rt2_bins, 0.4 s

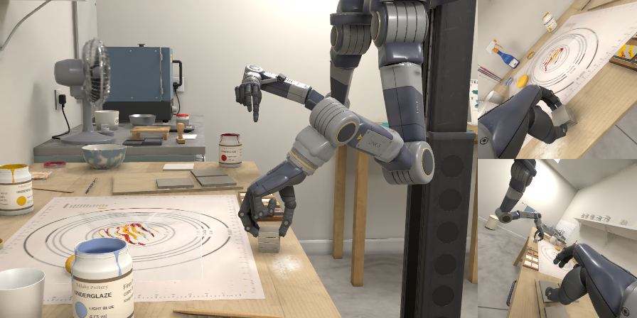R 362 -271 1061, 0 57 -82, 21 80 55, 50, tips 15 14 125, 24 79 126, 6 80 126, -10 40 66, -22 39 59. L 383 428 901, 0 0 -100, -98 19 0, 33, tips 15 -23 124, 23 -71 125, 6 -71 125, -10 -40 63, -21 -40 57. Base. Camera 486 1407 1206, -5 -98 -17, -100 5 0

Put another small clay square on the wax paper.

0 128 128 128 128 128 128 121 128 128 128 128 128 128 128 128 128 128 128 128 128 128 128 128 128 151 128 128 128 206 128 128 128 128 128 128 128 128 128 128 128 126 128 128 126 128 128 128
